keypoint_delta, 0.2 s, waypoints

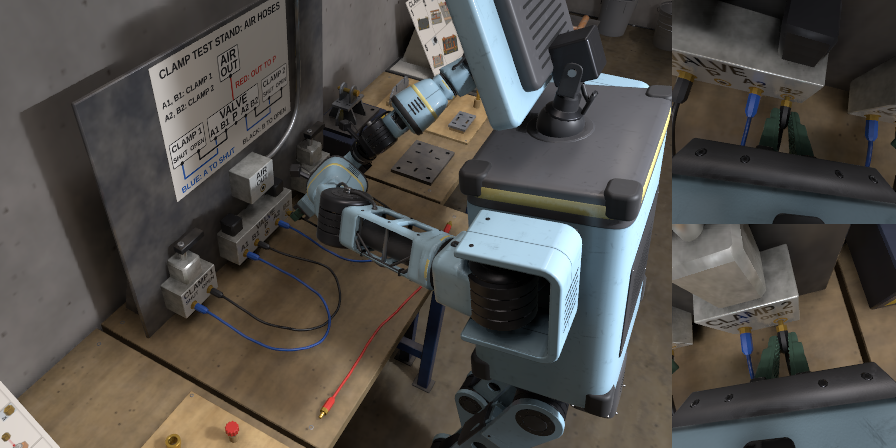R 8 1011 1332, -52 80 29, 51 2 86, 14. L -89 1011 1170, -50 81 30, 51 -1 86, 14. Base. Camera 1082, 1 67 75, 100 -1 0

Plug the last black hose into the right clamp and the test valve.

R483500510507501512494500489 L484500510492500488506500512 B500500500
